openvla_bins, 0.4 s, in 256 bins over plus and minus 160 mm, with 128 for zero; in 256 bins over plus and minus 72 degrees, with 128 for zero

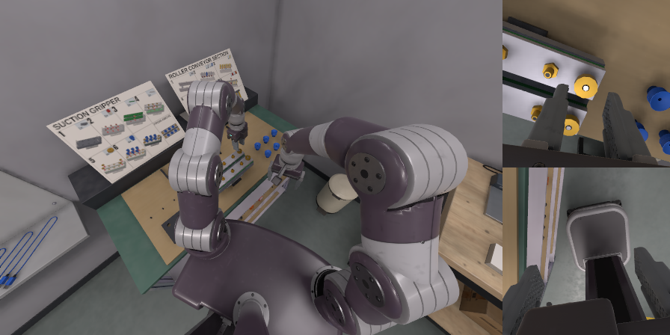R 124 52 651, 0 56 83, 92 32 -21, 94. L -61 -111 831, 0 56 83, 55 -69 47, 37. Base. Camera 1632, 0 -55 -83

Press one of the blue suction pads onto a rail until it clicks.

127 129 126 128 128 128 255 126 129 126 128 128 128 99 148 114 128
